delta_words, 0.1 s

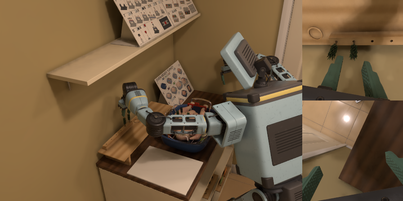R 535 871 1764, 19 96 -22, -98 16 -15, 110. L -214 869 1398, -23 94 25, -72 1 -70, 34. Base. Camera 1097, -3 49 87, 100 7 0

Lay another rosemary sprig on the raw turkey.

R right 0 L left 5 down 17 away 4 B500500500
